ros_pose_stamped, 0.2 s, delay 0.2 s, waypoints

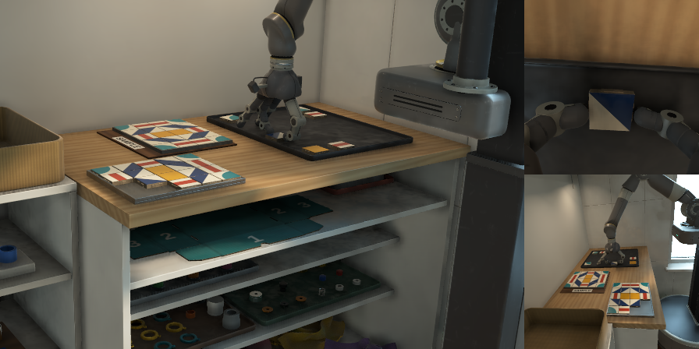R 597 13 12, -1 0 -100, 100 -2 -1, 48, tips 0 -37 158, 30 124 157, 0 35 160, -30 122 159. Base. Camera -820 1243 498, 73 -61 -30, -63 -78 4
pose: {position: {x: 0.5966, y: 0.0130, z: 0.0119}, orientation: {x: -0.715, y: -0.699, z: 0.004, w: 0.002}}
gripper: {position: 0.0481}
thumb: {thumb_x: 0.0000, thumb_y: -0.0368, thumb_z: 0.1583}
index: {index_x: 0.0303, index_y: 0.1244, index_z: 0.1572}
middle: {middle_x: 0.0000, middle_y: 0.0346, middle_z: 0.1602}
ring: {ring_x: -0.0303, ring_y: 0.1224, ring_z: 0.1591}
base: {forward: 0.0000, left: 0.0000, turn_left: 0.000}

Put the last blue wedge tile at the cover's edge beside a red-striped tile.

pose: {position: {x: 0.5965, y: 0.0130, z: 0.0121}, orientation: {x: -0.719, y: -0.695, z: 0.004, w: 0.003}}
gripper: {position: 0.0266}
thumb: {thumb_x: 0.0000, thumb_y: -0.0308, thumb_z: 0.1566}
index: {index_x: 0.0303, index_y: 0.1173, index_z: 0.1632}
middle: {middle_x: 0.0000, middle_y: 0.0217, middle_z: 0.1566}
ring: {ring_x: -0.0303, ring_y: 0.1184, ring_z: 0.1630}
base: {forward: 0.0004, left: 0.0000, turn_left: 0.000}
